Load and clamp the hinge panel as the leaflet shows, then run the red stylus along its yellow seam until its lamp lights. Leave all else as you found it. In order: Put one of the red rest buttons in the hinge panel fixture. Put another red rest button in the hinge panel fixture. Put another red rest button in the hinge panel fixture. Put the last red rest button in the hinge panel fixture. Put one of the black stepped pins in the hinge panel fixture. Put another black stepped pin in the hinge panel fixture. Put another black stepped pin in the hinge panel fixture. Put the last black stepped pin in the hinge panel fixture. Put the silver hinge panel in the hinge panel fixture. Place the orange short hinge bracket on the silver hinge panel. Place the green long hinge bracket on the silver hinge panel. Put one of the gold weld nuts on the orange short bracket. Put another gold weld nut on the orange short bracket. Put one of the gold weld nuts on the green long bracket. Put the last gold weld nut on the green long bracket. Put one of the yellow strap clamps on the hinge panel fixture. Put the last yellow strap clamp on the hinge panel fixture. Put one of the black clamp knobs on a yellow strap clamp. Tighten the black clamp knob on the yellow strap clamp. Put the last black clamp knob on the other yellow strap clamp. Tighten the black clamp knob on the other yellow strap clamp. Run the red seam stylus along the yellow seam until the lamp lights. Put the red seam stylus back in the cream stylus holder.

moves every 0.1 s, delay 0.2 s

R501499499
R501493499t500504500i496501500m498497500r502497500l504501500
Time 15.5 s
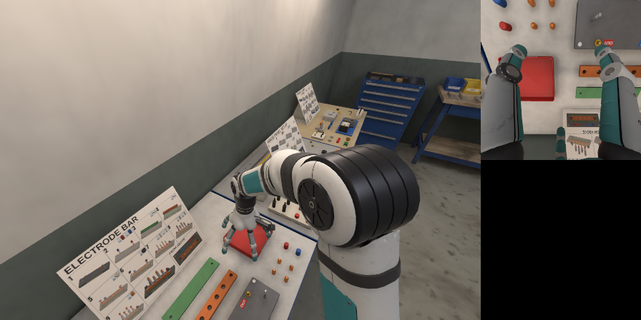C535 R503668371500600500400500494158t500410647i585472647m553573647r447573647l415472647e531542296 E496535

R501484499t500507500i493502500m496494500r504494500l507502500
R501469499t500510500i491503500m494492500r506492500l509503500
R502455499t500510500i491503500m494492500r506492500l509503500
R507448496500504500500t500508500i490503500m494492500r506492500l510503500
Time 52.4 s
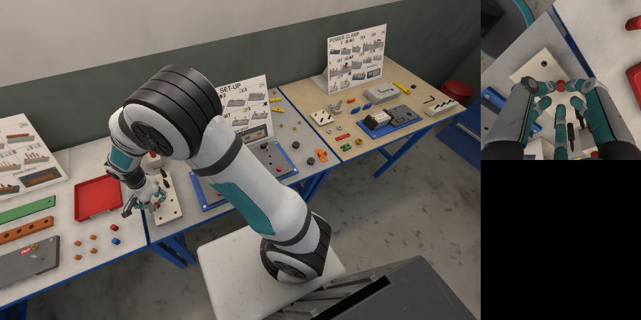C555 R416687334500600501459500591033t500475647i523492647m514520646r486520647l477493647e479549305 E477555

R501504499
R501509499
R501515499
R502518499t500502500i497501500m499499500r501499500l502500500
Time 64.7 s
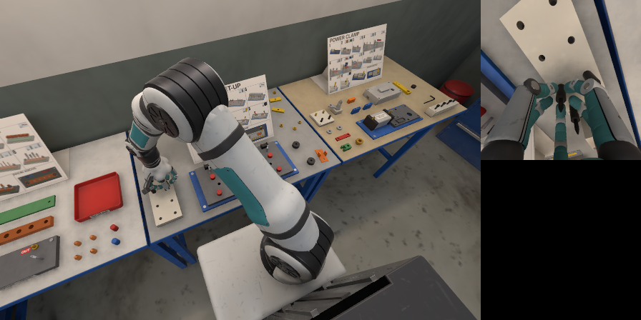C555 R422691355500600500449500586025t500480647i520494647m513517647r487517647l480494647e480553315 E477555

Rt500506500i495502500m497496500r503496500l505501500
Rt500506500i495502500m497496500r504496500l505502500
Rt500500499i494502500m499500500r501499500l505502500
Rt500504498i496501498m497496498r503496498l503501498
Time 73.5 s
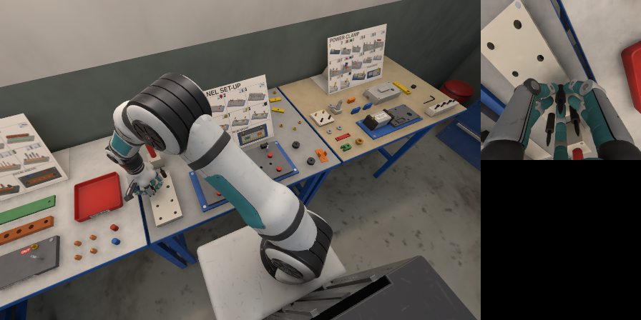C555 R409692349500600500450500586024t500480646i519494647m512516647r488516647l480494646e473558313 E477555

R501499499t500505500i494502499m497496500r503496500l505502500
Rt500499500i499500499m499499500r500499500l505502500
Rt500502499i496501498m498497498r502497498l502501499
R501498500t500506497i491503495m495493495r505493496l506502496
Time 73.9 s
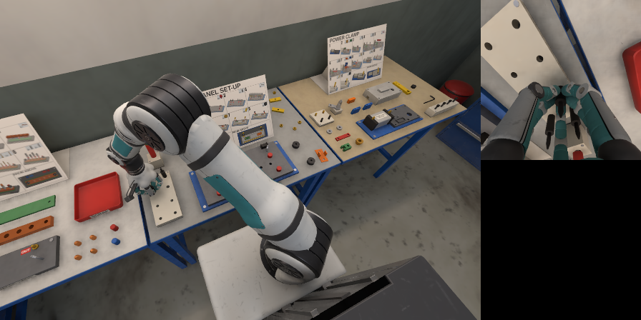C555 R409692349500600501450499586015t500485647i514495648m509513647r491513647l484495647e473558313 E477555

R501491500t500509495i487504493m493490493r507491494l510503493
R503481500t500507496i490503494m494492495r506493495l508503495
R509470501
R516465503m494492495r506492495
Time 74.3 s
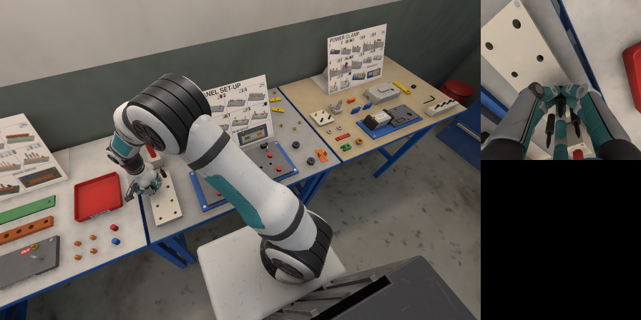C555 R409691349500600500450500586014t500485647i514496647m509512647r491512647l486495646e473557313 E477555

R530471507t500508496i489504494m494491494r507491494l509503495
R543481511i488504493m493490493r507490493l511503494
R550487513t500509496i487504493m493489493r508490493
R551489512
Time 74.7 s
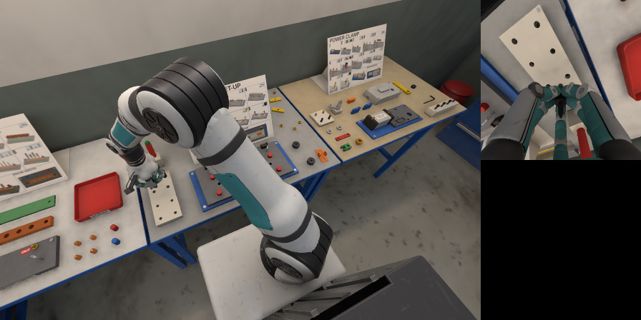C555 R416679351499600501450499586013t500486646i513496647m508512647r491512647l486495646e482549311 E477555

R552490512t500509495
R552490512
R552490512
R551490512
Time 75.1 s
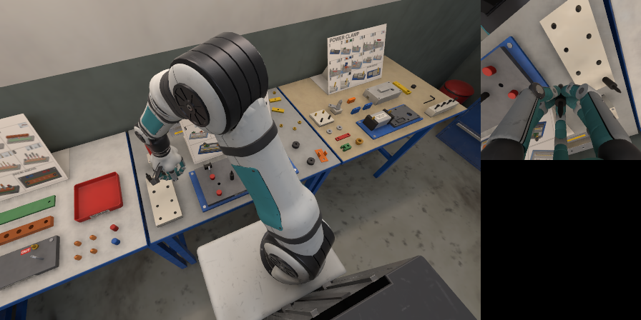C555 R437675357499600500450499587013t500486647i513496647m508512646r491512646l486495646e495541310 E477555

R551490513
R552490513
R552491512
R551491512
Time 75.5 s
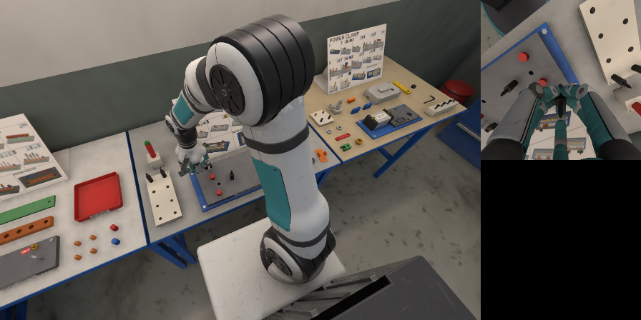C555 R459671363499600500450499586013t500486646i513496647m508512646r491512646l486495646e506536308 E477555

R551492513
R552495513
R552503512
R550511512
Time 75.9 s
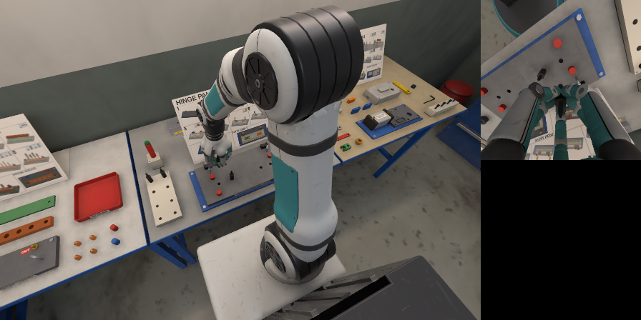C555 R480667368499600500450499586013t500486646i513496647m508512646r491512646l486495646e516533305 E477555

R548518512
R548521512
R547522512500500499500
R544521511
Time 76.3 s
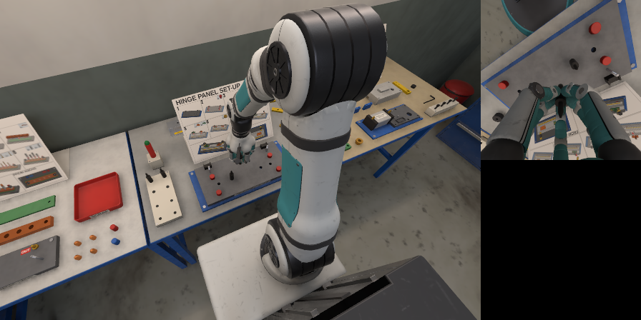C555 R501672373499600500450499587013t500486646i513496647m508512646r491512646l486495646e522533308 E477555

R534516509
R523511506
R511505502
R504501500
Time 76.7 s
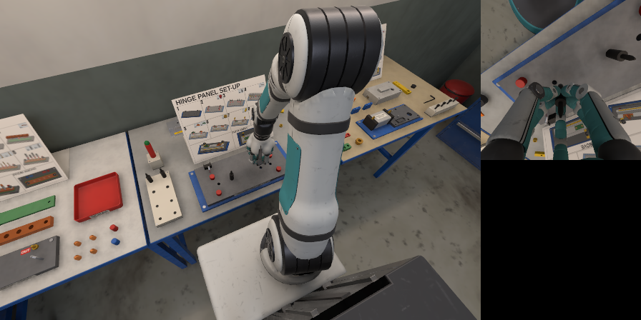C555 R519680378499600500450500587013t500486646i513496647m508512646r491512646l486495646e526536317 E477555

hold
hold
R500504499
R499508499r508491493l512503493
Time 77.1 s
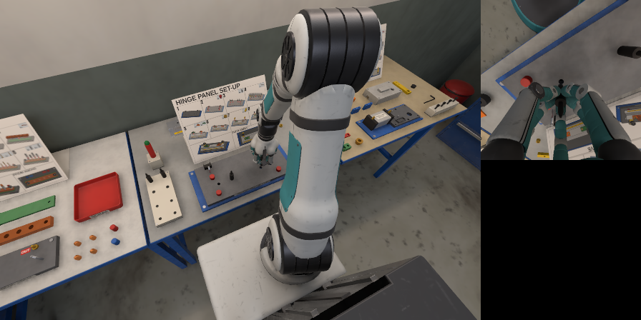C555 R522682379500600500450500586013t500486646i513496647m508512646r491512646l486495646e527537319 E477555

R499510499500499500500
R500510499
R500510499
R500509499
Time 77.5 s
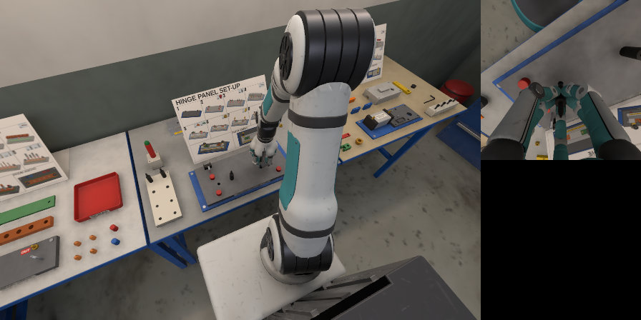C555 R521685379500600500449500586013t500486646i513496647m508512646r491512646l486495646e526538321 E477555

R501509499
R501508499
hold
hold
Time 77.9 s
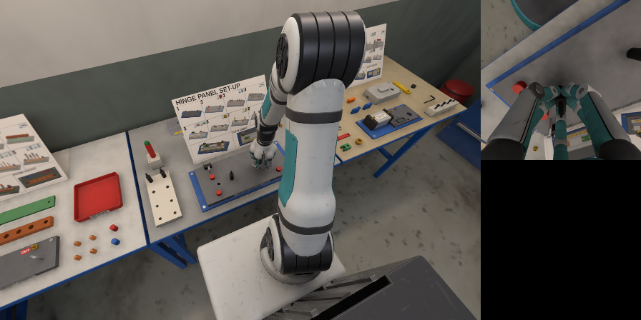C555 R521689379500600500449500586013t500486646i513496647m508512646r491512646l486495646e526540325 E477555

hold
Rt500507496i490503494m495492495r506494495l509502495
Rt500502499i497501499m498497499r502498499l503501499
Rt500499500i501500500m500501500r500501500l499500500
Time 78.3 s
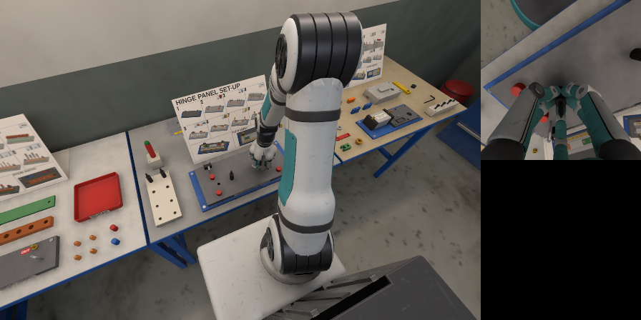C555 R521691379500600500449500586013t500486646i513496647m508512646r491512646l486495646e526541326 E477555

hold
Rt500499500m501501500r500500499
Ri501500500r500501500l499500500
Rt500497500i503499500m502502500r498502500l497499500
Rt500494500i508497500m504505500r496506500l493497500
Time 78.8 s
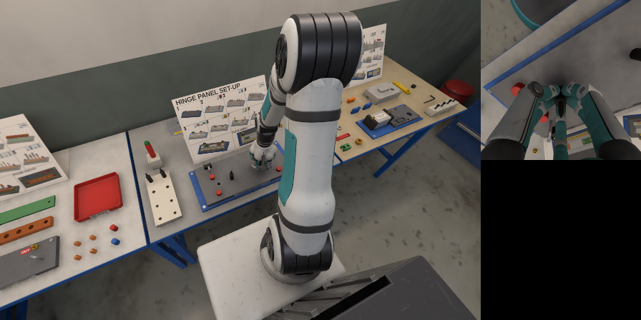C555 R521691379500600500449500586017t500484647i515495647m510513647r490513646l484495646e526541326 E477555

R501498499t500494500l494498500
R501492499i504498500r498503500l496499500
R500483499m501502500
R498470499
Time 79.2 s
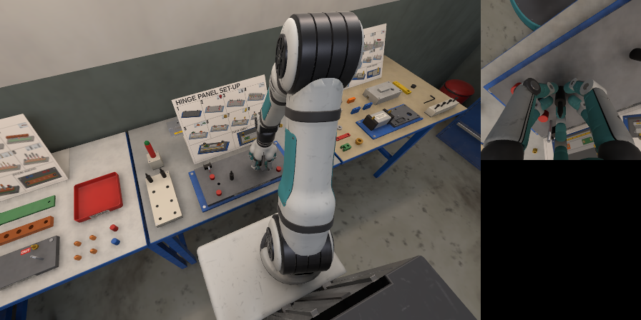C555 R521690379500600500449500586028t500478647i521493647m513517647r487518646l479493646e526541326 E477555

R494460499
R481464497
R466476496500499500500
R455489496
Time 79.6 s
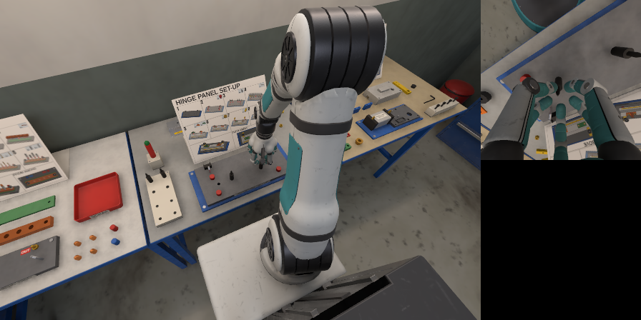C555 R519677379500600501449499586030t500477647i522492647m513519647r487518646l478493646e526536316 E477555

R450497495499498500500
R449500494
R448501495500498501500
R448501495
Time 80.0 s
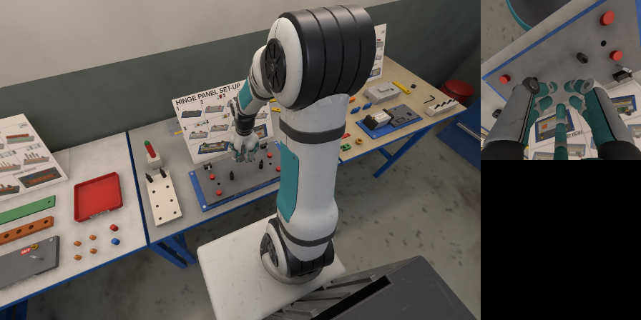C555 R499673377501600500447500585030t500477647i522492647m513519647r487518646l478493646e521534311 E477555

R448501494500498501500
R448501494
R448501495500499501500
R449501495500498501500
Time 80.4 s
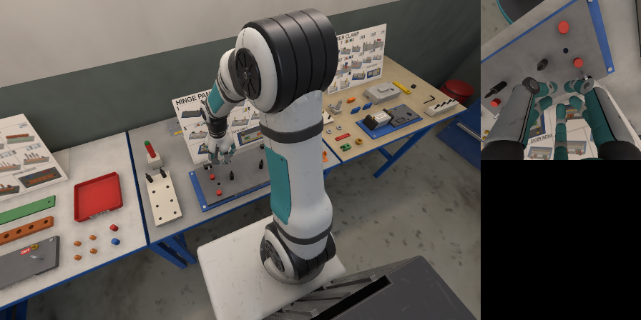C555 R477673374501600500445500584030t500477647i522492647m513519647r487518646l478493646e512536313 E477555

R449501494
R449500494500498501500
R449500495
R449501495500499501500
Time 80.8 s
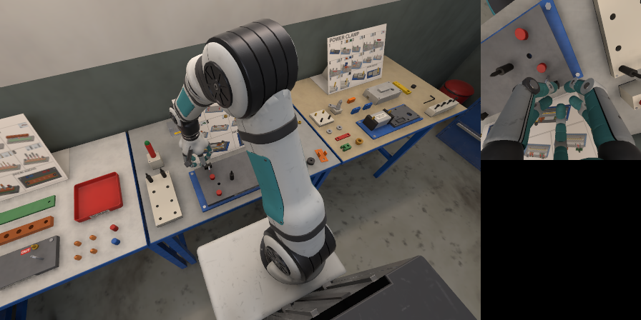C555 R454674372501600500444500583030t500477647i522492647m513519647r487518646l478493646e502540315 E477555

R448501495500499501500
R449502494500498501500
R452504494500498501500
R462506496
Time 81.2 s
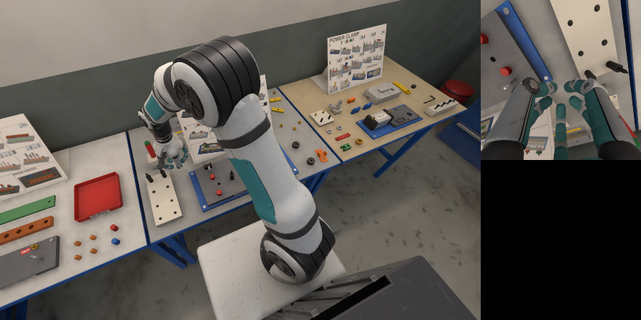C555 R431675370501600500442500581030t500477647i522492647m513519647r487518646l478493646e491546317 E477555

R475506497
R488504499
R497501499
R501499499
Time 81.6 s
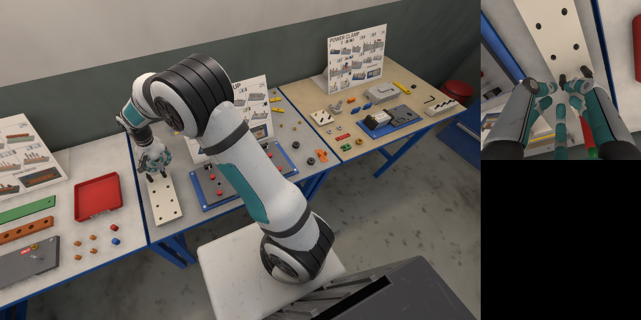C555 R417678368501600500441500581030t500477647i522492647m513519647r487518646l478493646e482553318 E477555

hold
hold
hold
R501506500500499500500
R501515500
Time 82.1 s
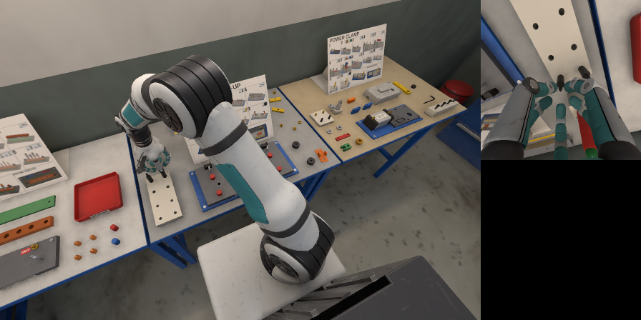C555 R416678368500600500441500581030t500477647i522492647m513519647r487518646l478493646e481554318 E477555

R502525500
R502530499t500502499i497501499m499498499r501499500l501500500
R502526499t500505500i494502500m497495500r502497501l504501501
R501516499t500505500r502497500l504501500
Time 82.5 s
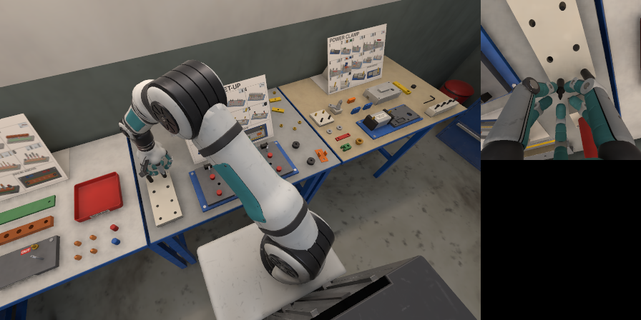C555 R416686368500600500440500580030t500477647i522492647m513519647r487518646l478493646e479557320 E477555

R501506500t500504500i495502500m497496500r503496500l505502500
Rt500505500i494502500m496495500r503495500l506502500
Rt500505500i494502500m496495500r503496500l505502500
R501499499t500505500i494502499m496495500r503495500l506502500
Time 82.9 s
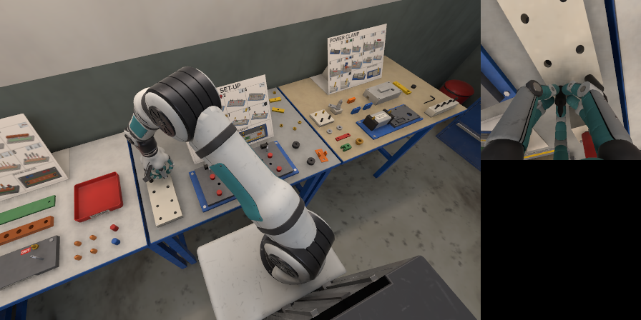C555 R416692368500600500440500580019t500483647i516495647m510514647r489515647l482494647e476561322 E477555

Rt500502499i496502498m498497498r502498499l503501499
Rt500505497i492503495m495493495r505494496l508502496
R501498500t500508495i488504492m493490492r507490492l512504492
R502491500t500506496i490503494m494491494r506492494l510503494
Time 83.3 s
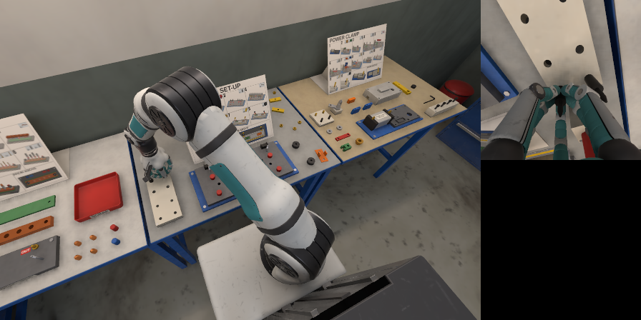C555 R416692368500600500440500580015t500485647i513496648m509512648r490513648l485495648e476561322 E477555

R503482499
R508472498500499500500
R515467497500497500500t500507497i490503494l510504494
R529473495500494500500t500507496i489504493m493491493r506491494l511504493
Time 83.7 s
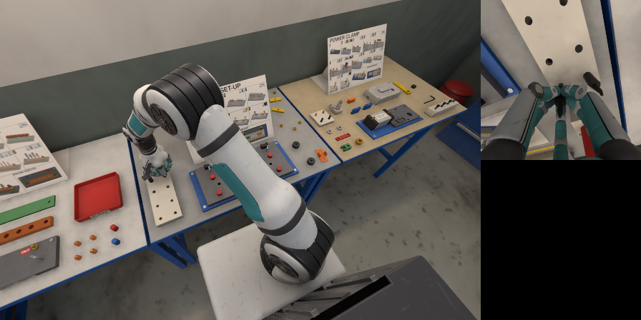C555 R417688368500600500440500580013t500485646i513496647m508511647r491512647l486495647e478559321 E477555

R543485493499492500500t500508496i487504493m492490493r507490494l512505493
R550493492499491500500m492489492r507490493
R552495491500490500500t500508496i487504493
R552495490500489500500
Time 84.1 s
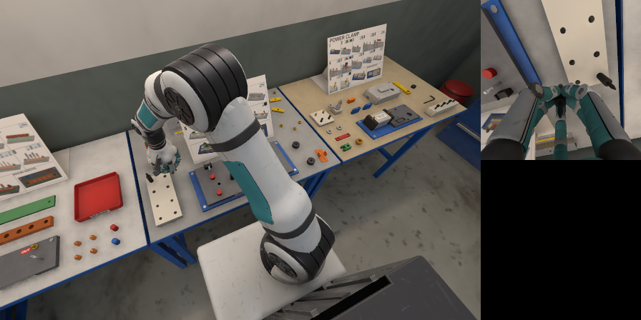C555 R430679366500600500433500574013t500486646i513496647m508511647r491512646l486495647e487549317 E477555

R552496490500490499500
R552497491500490499500
R552498491500490500500
R550502491500490500500
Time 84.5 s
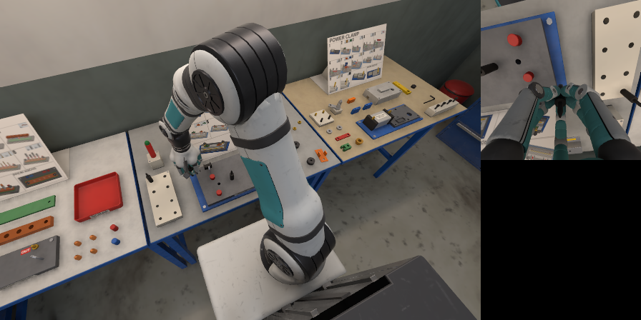C555 R452677362500600500422500563013t500486646i513496647m508511647r491512646l486495647e499540313 E477555

R547507492500491499500
R535510494500493499500
R522509496500496499500
R510505498
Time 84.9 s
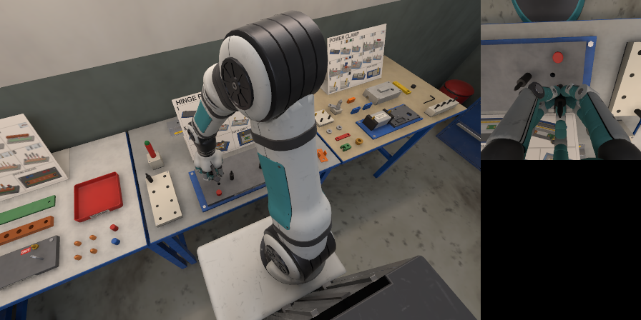C555 R472679359500600500414500551013t500486646i513496647m508511647r491512646l486495647e508536309 E477555

R504501499
R501499500500500500500
hold
hold
R502503499
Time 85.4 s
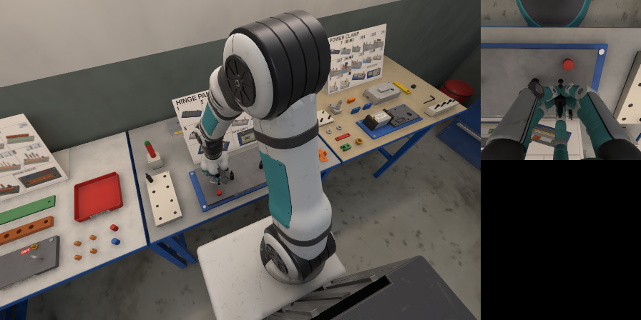C555 R476682358500600500413500549013t500486646i513496647m508511647r491512646l486495647e509536310 E477555

R502508498
R501511498
R501511498
R501509499501500501500
R502508499
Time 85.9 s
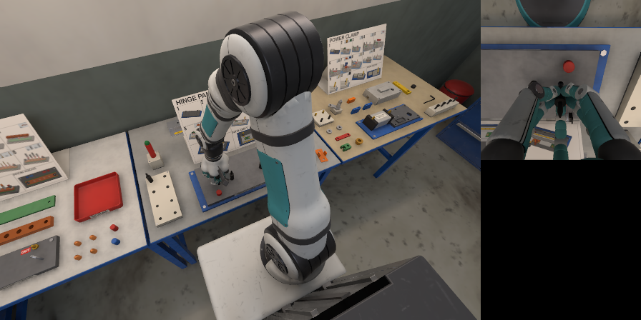C555 R476685358500600500413501549013t500486646i513496647m508511647r491512646l486495647e508537312 E477555

R502508499
R501508500
R501505500
hold
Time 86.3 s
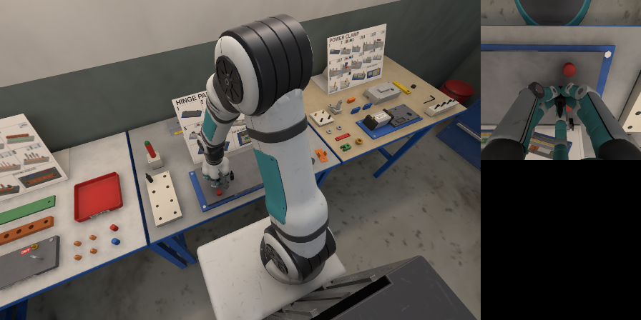C555 R476689358500600500413500549013t500486646i513496647m508511647r491512646l486495647e506539315 E477555

hold
R501499499500500500500t500504498i493502497m496495497r503495497l507503497
R501498499t500500499i499500500m500499500r500499500l501500500
Rt500499500i501500500m501500500r500501500l499500500
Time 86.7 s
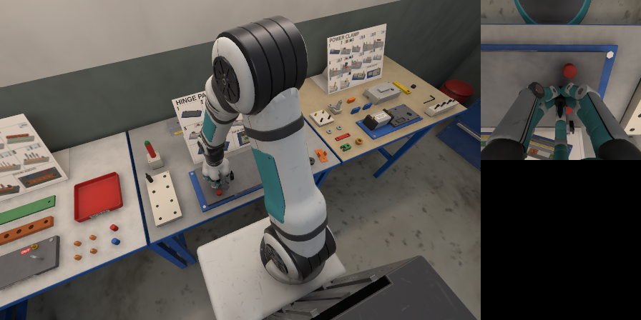C555 R476691358500600500413500549013t500486646i513496647m508511647r491512646l486495647e505539316 E477555

Rm500500499
Rt500499500i501500499m500501499r500501499l499500499
Rm501501499r499501499
Rt500495500i505498500m503504500r497504500l496499500
Rt500494500i508497500m504506500r496505500l494498500
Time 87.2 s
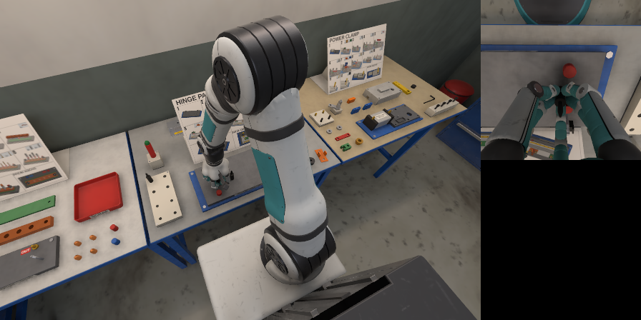C555 R476690358500600500413500549017t500484647i514495647m509513647r490514646l483494647e505539316 E477555

R502498500i507498500
R502490500r499502500l497499500
R501480500t500499500
R497467499
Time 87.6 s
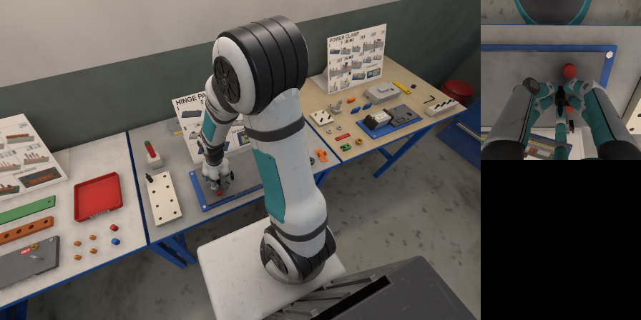C555 R476690358500600500413500549029t500478647i521493647m513518646r486518646l478493647e505539316 E477555

R491460500
R478467501
R464480502
R453492503
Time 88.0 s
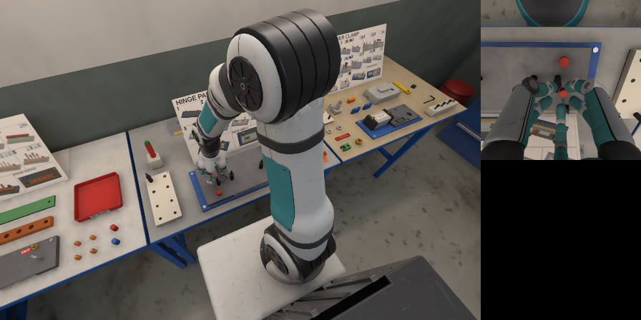C555 R473676358500600501413499549030t500477647i522493647m513519647r487519646l478493647e511534307 E477555

R448499504
R447501503
R447501503
R448501503
